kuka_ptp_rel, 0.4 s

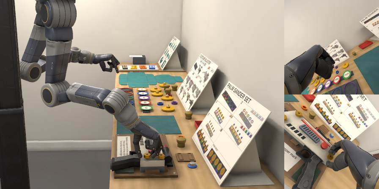R joints 70 -4 -14 95 30 -70 -58, 343 -411 66, 0 1 -100, 100 -5 0, 29, tips 15 24 124, 24 68 125, 6 69 125, -10 40 61, -22 40 54. L joints 21 -21 20 112 80 -56 -78, 409 276 220, 62 -16 -76, -74 20 -64, 0, tips 21 -44 80, 17 -48 124, 6 -44 74, -10 -40 66, -22 -39 59. Torso joints 797. Base. Camera -38 -1517 614, 30 91 -27, 95 -31 1

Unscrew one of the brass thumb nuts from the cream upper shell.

R: PTP_REL {A1 9.50, A2 -10.08, A3 -18.53, A4 5.57, A5 -36.07, A6 15.59, A7 53.49}
R: GRIP(30.1)
R: SET_ring({ring_x 0.1, ring_y -0.1, ring_z 1.7})
R: SET_little({little_x -0.6, little_y 0.3, little_z 0.9})
L: PTP_REL {A1 -0.02, A2 0.03, A3 -0.05, A4 -0.07, A5 -0.04, A6 0.07, A7 -0.02}
